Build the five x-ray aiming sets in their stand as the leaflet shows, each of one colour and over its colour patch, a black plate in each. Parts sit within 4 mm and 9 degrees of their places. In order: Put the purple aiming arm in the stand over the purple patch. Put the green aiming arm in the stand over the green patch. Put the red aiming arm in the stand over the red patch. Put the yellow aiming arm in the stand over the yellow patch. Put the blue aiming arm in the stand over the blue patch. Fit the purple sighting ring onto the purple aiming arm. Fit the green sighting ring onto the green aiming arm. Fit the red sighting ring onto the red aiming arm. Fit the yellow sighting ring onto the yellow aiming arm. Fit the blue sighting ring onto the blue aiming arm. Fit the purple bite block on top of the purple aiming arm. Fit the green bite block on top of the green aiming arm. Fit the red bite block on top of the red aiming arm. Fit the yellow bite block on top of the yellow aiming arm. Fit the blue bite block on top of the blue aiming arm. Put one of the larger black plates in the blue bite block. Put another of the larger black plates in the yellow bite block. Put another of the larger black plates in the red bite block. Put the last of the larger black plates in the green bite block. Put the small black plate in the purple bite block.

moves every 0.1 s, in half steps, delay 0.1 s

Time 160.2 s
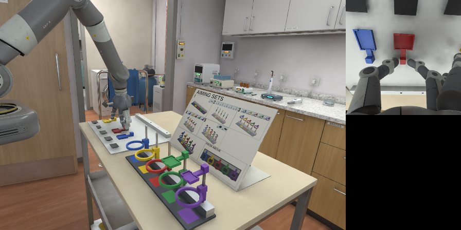C516 R442599517507599507447498585020t500476675i530624658m500520677r470621661e409454456

Rt500500501
R500500500t500504500m500497501
Rt500505500
Rt500506500i500503497m500495500
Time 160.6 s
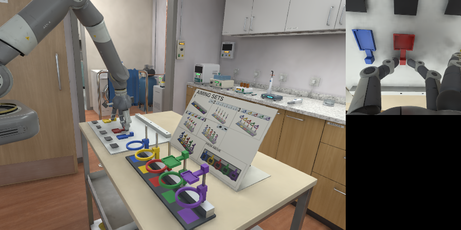C516 R442599517508599507447498585020t500476676i530621660m500520678r470624657e409454456

Rt500501500m500499500
Rt500507497i500501499m500487495r500497503
Rt500515493i500498502m500476488r500493506
Rt500518492i500494505m500472486r500493506
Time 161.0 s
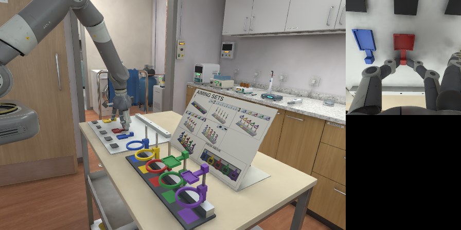C516 R442599517508599507447498585012t500481676i530621661m500516678r470624658e409454456

Rt500516493i500492506m500475488r500492506
Rt500517493i500492506m500473488r500492506
Ri500493505m500473487r500492506
Rr500492505
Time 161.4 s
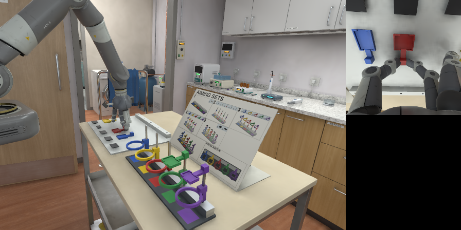C516 R442599517508599507447498585010t500482675i530610669m500515677r470614665e409454456

R501492497r500492505
R503478493i500501499m500474487r500492505
R511460479m500474488r500492505
R524444458r500492505
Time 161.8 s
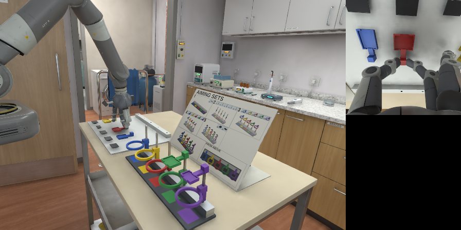C516 R443596516508599507446498584010t500482675i530605672m500515677r470605671e409453454

R535442437
R544452421501500502500
R550460412
R551462409500500500500t500516493m500475488r500500499
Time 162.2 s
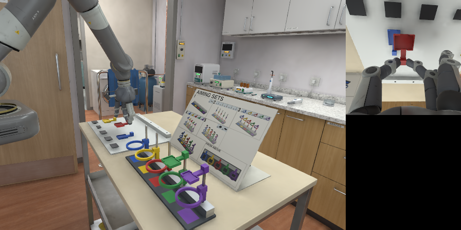C516 R449585504508599508446497584010t500482675i530603673m500515678r470598675e407445441

R551462409
R549462410500500500500
R550462412r500497501
R551462409500500500500
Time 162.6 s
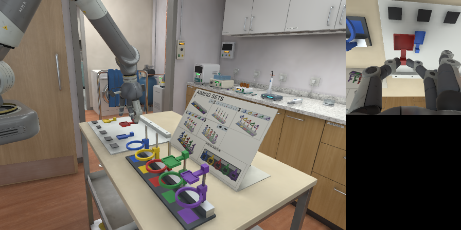C516 R462576481508599509446497584010t500482675i530603673m500515677r470598675e405440427

R549462410
R549462410500500500500
R552464411
R552468408
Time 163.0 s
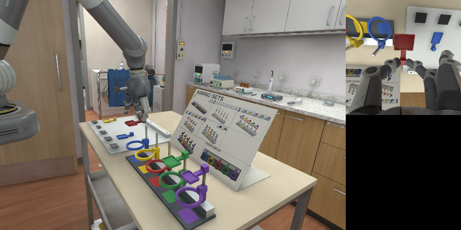C516 R472568464508599510446496584010t500482675i530603673m500515677r470595676e401436417

R551474407500502500500
R553484406502502499500
R553492406
R553498406
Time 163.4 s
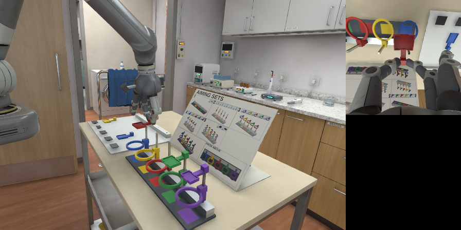C516 R483563443509599511446495584010t500482675i530603673m500515677r470595676e402436409

R551498407
R549498410
R541498424
R532498444501500497500
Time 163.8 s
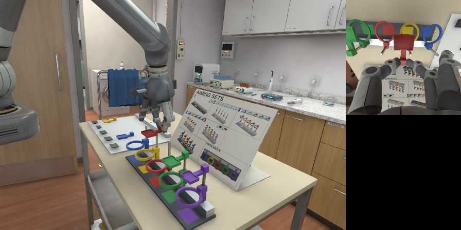C516 R496562420508599511446495584010t500482675i530603673m500515677r470595676e407439403

R521500462
R513498476e507506484
R507498489
R502500496
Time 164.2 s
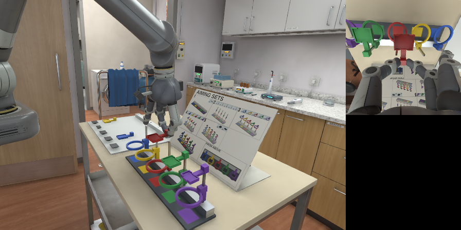C516 R500562412509599512446495584010t500482675i530603673m500515677r470595676e410441398

hold
hold
R501502497
R501502495498500501500
R502504492499500503500
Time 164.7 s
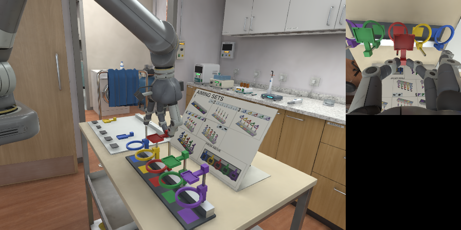C516 R500562412509599511446496584010t500482675i530603673m500515677r470595676e410441398

R504504491
R504504491
R502504492499502503500
R502504492
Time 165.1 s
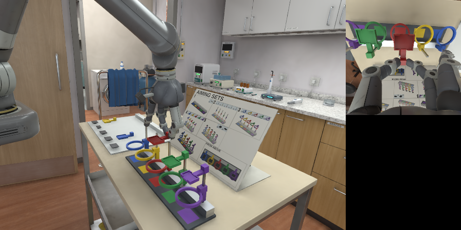C516 R501563410508599511446495584010t500482675i530603673m500515677r470595676e412442397

R505506492
R503506493498500501500
R501506495
R502508499
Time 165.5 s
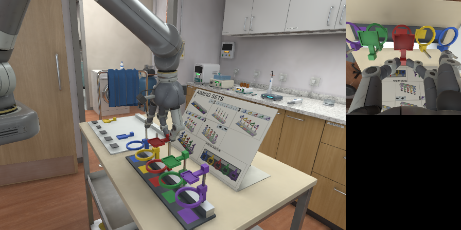C516 R502564409507599511447495585010t500482675i530603673m500515677r470595676e413443397

R502510499
R500510500
R498510501
R498510501
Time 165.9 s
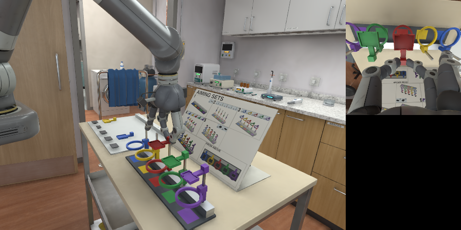C516 R502566408507599510447495585010t500482675i530603673m500515677r470595676e414444396

R500510500
R502510499
R500510500
R500508500t500508497i500502499m500487495
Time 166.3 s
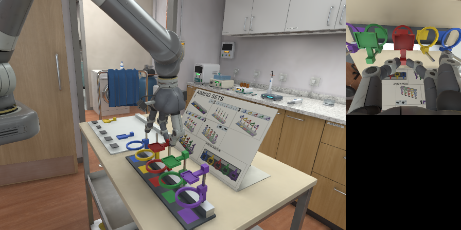C516 R502568408507599510447495585010t500482675i530603673m500515677r470595676e415445396

Rt500501500i500501500m500499500
Rt500498500m500501500
Rt500497500m500502500
Rt500496500i500499501m500503500
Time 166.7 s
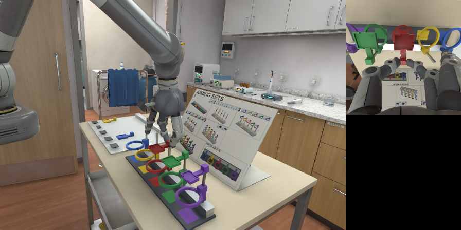C516 R502569408507599510447495585013t500481675i530603673m500517678r470595676e416445396

Rt500495500i500506496m500505500r500509496
Rt500495500i500513491m500505500r500517491
Rt500497500i500511492r500517491
Ri500511492r500516489
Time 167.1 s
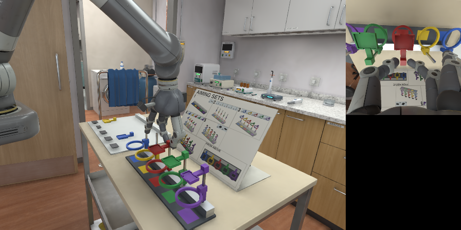C516 R502570408507599510447495585022t500476675i530608670m500521678r470602673e416445396

Ri500510492r500514490
Ri500509492r500511491
Ri500506495r500508493
Ri500504496
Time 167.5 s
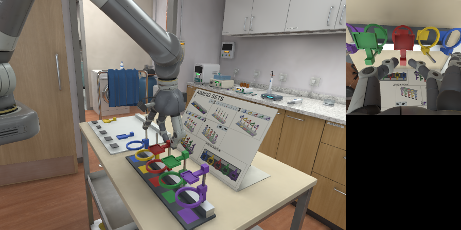C516 R502570408507599510447495585025t500475675i530621660m500523678r470621661e416445396

hold
hold
R498486501i500504496
R498470504
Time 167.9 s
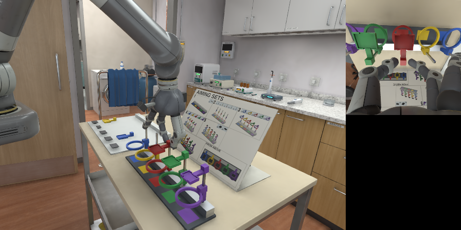C516 R502570408507599510447495585025t500475675i530621660m500523678r470624657e416445396

R494450510
R488442523
R473458549
R459486571
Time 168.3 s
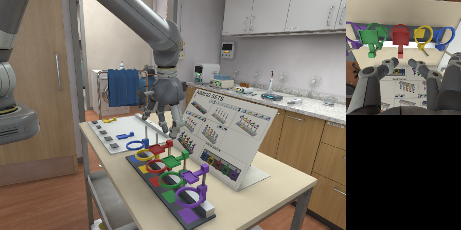C516 R501561410507599510447495585025t500475675i530621660m500523678r470624657e410441398

R451504585
R449512591
R448514592
R446516593
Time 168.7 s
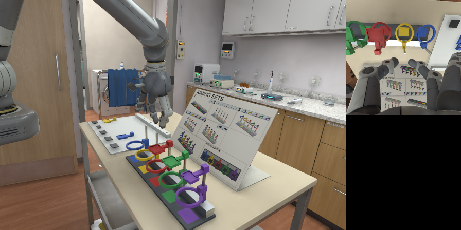C516 R492559426507599510447495585025t500475675i530621660m500523678r470624657e404437405

R448516592
R448516592
R448516592500500500500
R446518590
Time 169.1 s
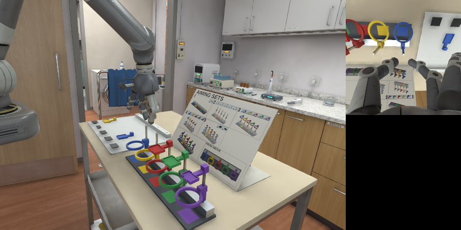C516 R479563449507599510447495585025t500475675i530621660m500523678r470624657e401436411

R448520589
R448522589
R449522591
R449522591500498500500
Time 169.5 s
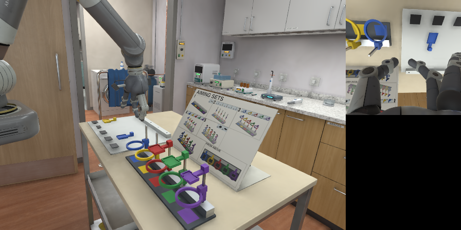C516 R467567469507599509447496585025t500475675i530621660m500523678r470624657e400436418

R448524589
R448524592
R448522592
R448522589500500500500
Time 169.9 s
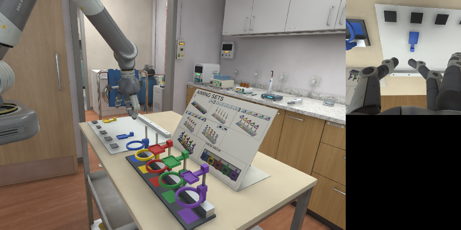C516 R457572486507599509447496585025t500475675i530621660m500523678r470624657e402438428

R448522589
R449522591
R448522589
R448522589
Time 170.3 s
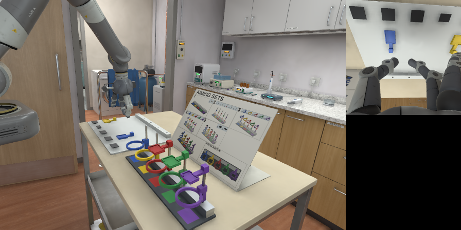C516 R444578509507599508447497585025t500475675i530621660m500523678r470624657e403443440

R448522589
R448522589
R448522589501498497500
R448522589
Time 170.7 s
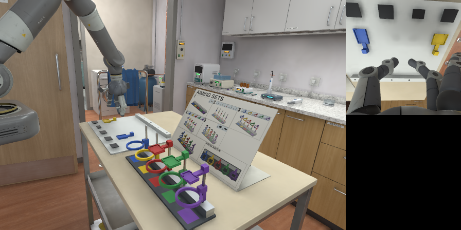C516 R433583529507599508447497585025t500475675i530621660m500523678r470624657e403449453

R451522585
R457520577
R466514560
R474510543
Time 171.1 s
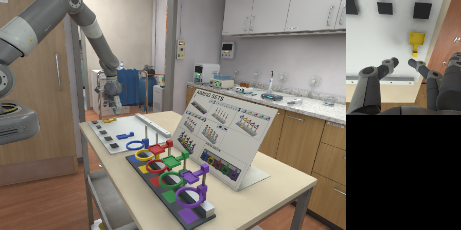C516 R422588548508599507447498585025t500475675i530621660m500523678r470624657e400457467

R483506526501500502500
R490504515
hold
R498500501
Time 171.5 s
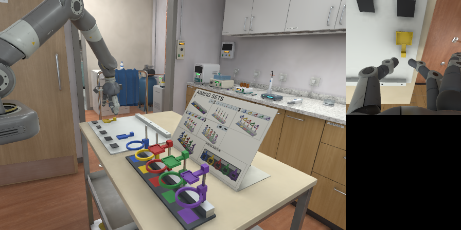C516 R418589555507599507447498585025t500475675i530621660m500523678r470624657e399461472

R500498500
hold
hold
hold
R500514500
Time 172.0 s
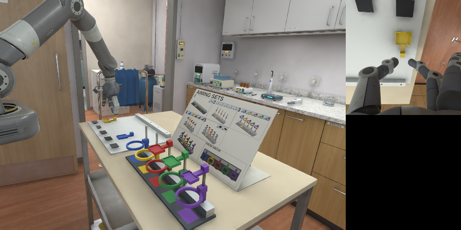C516 R418589555507599508447497584025t500475675i530621660m500523678r470624657e399461472

R501528502
R501538502
R502540499t500502500i500503497m500498500
R502530499t500503499i500503498m500494498r500499501
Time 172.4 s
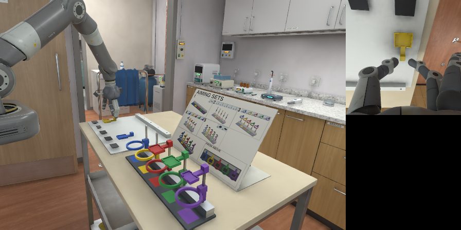C516 R418596555507599507446497584025t500475675i530621660m500523678r470624657e399464474

R500518500t500502500i500503497m500498500r500501500
R500508500t500503499i500503498m500494498r500499501
Rt500500501i500502498m500502501r500501500
hold
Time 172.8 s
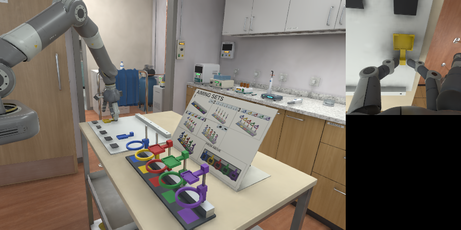C516 R418599555507599508446497584019t500477675i530624658m500519677r470625657e400466476

Rt500502501m500499501
Rt500504500m500496500
Rt500505500
Rt500505500m500496500
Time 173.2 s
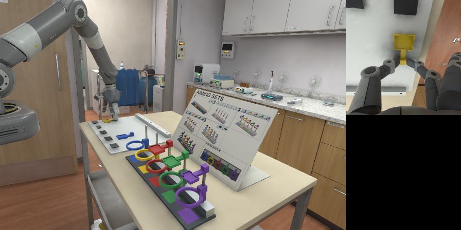C516 R418599555507599508446497584015t500479676i530621660m500517678r470625657e400466476

Rt500504499m500494498r500499501
Rt500511495i500499500m500481492r500494505
Rt500519491i500496503m500470485r500493506
Rt500517492i500493506m500473487r500493506
Rt500517493i500494504m500473487r500492506
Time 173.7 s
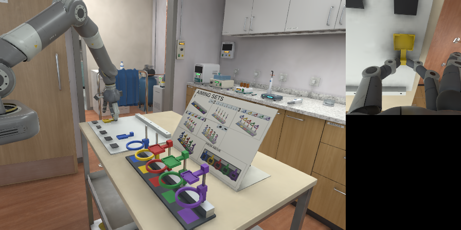C516 R418599555507599508447497584010t500482675i530617664m500515677r470621660e400466476

Ri500496503r500492506
Ri500496502r500492506
R500498500i500494504r500492505
R501486497i500496503r500492505
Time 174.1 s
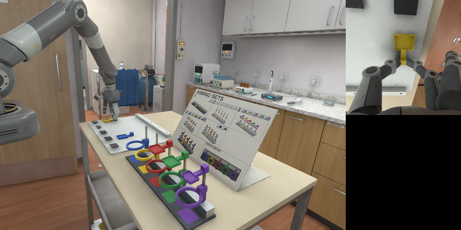C516 R418599555507599508447497584010t500482675i530611668m500515677r470612667e400466476

R506470490i500494503r500493504
R518454471i500497502r500492504
R529446448t500516493i500499500
R540454427500500500500i500497501r500494503
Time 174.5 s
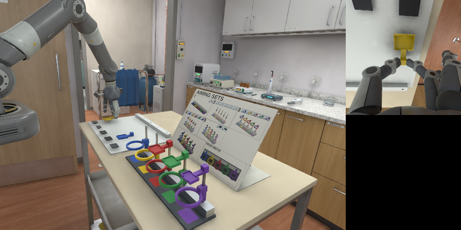C516 R420593552507599508446497584010t500482675i530604673m500515677r470603672e400462472

R548468413i500498501r500494503
R551476409500500500500i500496502
R552476408i500495502
R552476408i500497502
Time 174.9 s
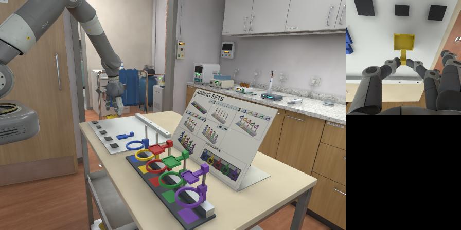C516 R429586537508599509446497584010t500482675i530602673m500515677r470597675e402451457

R552476408i500497501
R552476408500500500500i500497501
R552476408i500499500
R552476408i500497501
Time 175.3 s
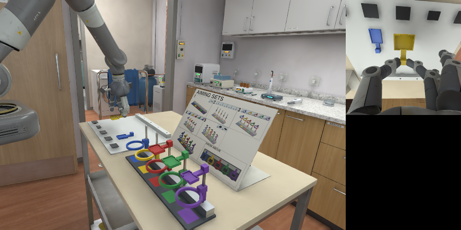C516 R440580517508599509446496584010t500482675i530598675m500515677r470595676e403444443

R551476409
R551476409500500500500
R552476408
R552476408
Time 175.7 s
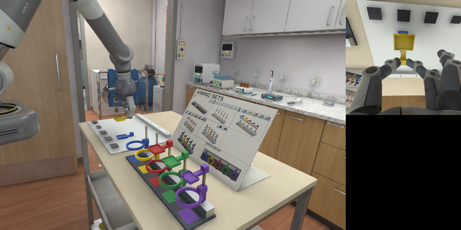C516 R453574494508599510446496584010t500482675i530595676m500515677r470595676e402439430

R551476409
R551476409
R552476408500500500500
R554476410
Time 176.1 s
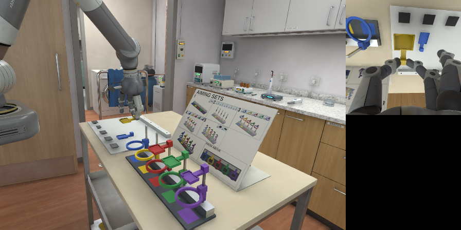C516 R463570476508599510446496584010t500482675i530594676m500515677r470595676e400436419

R552478408500502500500
R552480408
R552484408500500500500
R550490412
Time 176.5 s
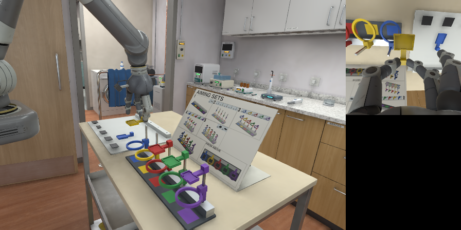C516 R476564453508599511446495584010t500482675i530594676m500515677r470595676e399435412

R545494420
R537494436
R526496454499500498500
R515498470
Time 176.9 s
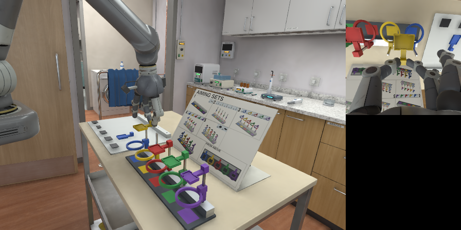C516 R486562435508599512446494584010t500482675i530594676m500515677r470595676e402437406

R509498483
R505500492
hold
hold
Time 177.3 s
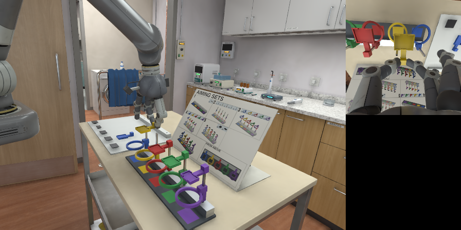C516 R488562431508599511446495584010t500482675i530594676m500515677r470595676e403437405

hold
Re499500491
R502500496
R504502491
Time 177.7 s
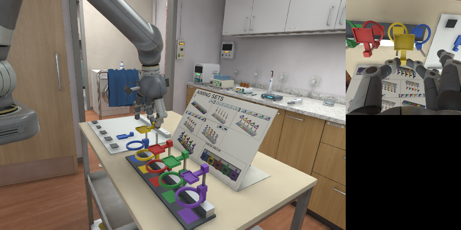C516 R488562431508599511446495584010t500482675i530594676m500515677r470595676e403437404

R504504491
R502504492499502503500
R504504491
R505504492
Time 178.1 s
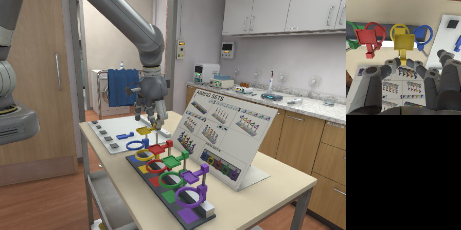C516 R489563429507599511447495584010t500482675i530594676m500515677r470595676e404438403

R504504491
R502504492498502501500
R501506495
R503508498
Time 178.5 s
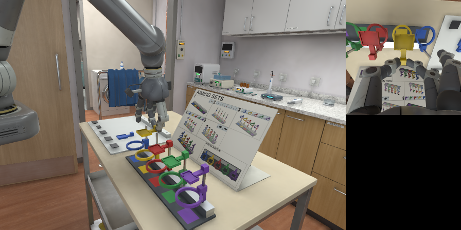C516 R490564427507599510447495585010t500482675i530594676m500515677r470595676e406438403

R502510499
R500510500
R500510500
R500510500
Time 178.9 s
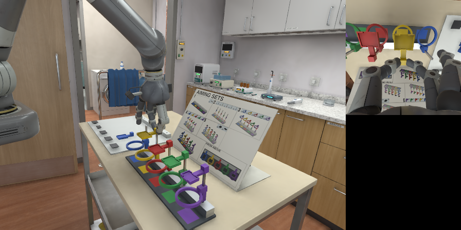C516 R490566427507599510448495585010t500482675i530594676m500515677r470595676e407439403

R500510500
R500510500
R500510500
R500510500501500502500t500512495m500479491
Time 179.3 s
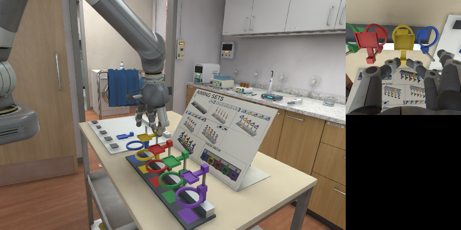C516 R490568427507599510447495585010t500482675i530594676m500515677r470595676e409440402

Rt500504499m500493498
Rt500499500m500501500
Rt500498500m500502500
Rt500497500m500503500
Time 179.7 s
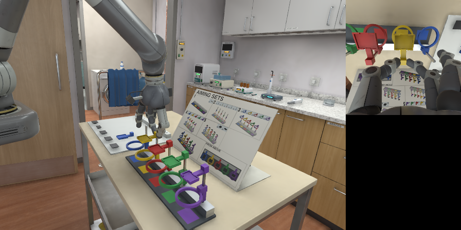C516 R490569427506599511448494585013t500481675i530594676m500517678r470595676e410440402

Rt500496500m500503500
Rt500494500i500515492m500505500r500514492
Rt500496500i500520489m500504500r500517491
Ri500523486r500517490
